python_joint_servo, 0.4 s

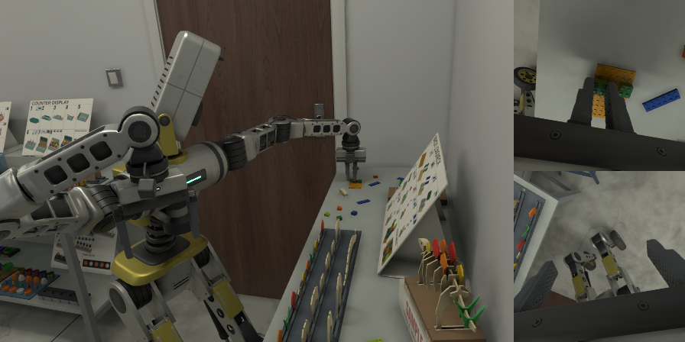R joints 137 59 -100 109 -57 110 -102, 340 -260 297, 0 0 -100, -41 -91 0, 110. L joints 95 102 -103 50 95 -83 -119, 167 754 23, 0 0 -100, 92 40 0, 15. Torso joints 322. Base. Camera 916 -630 651, -63 70 -34, 76 64 -10
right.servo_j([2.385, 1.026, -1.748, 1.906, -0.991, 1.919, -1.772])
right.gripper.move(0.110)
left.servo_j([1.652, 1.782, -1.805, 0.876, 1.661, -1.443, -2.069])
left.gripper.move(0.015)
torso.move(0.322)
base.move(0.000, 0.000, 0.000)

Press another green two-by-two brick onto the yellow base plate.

right.servo_j([2.385, 1.024, -1.748, 1.905, -0.991, 1.918, -1.771])
left.servo_j([1.649, 1.774, -1.834, 0.861, 1.685, -1.422, -2.078])
left.gripper.move(0.000)
